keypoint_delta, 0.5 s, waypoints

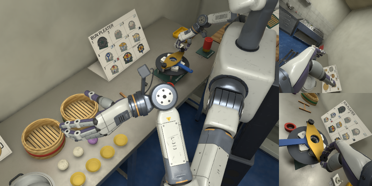R 321 1085 1378, 0 100 0, -100 0 -6, 22, tips 15 27 124, 24 64 125, 6 64 125, -10 43 56, -22 42 50. L -136 553 440, -90 22 37, 37 -4 93, 96, tips 15 12 123, 21 -106 124, 4 -106 125, -13 -107 122, -28 -104 102. Base. Camera 1220, 3 74 67, 100 -4 0

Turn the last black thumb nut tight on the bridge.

R500500499482500486517500515t502509498i499495499m499495498r500499500l501499500 L500500500 B500500500
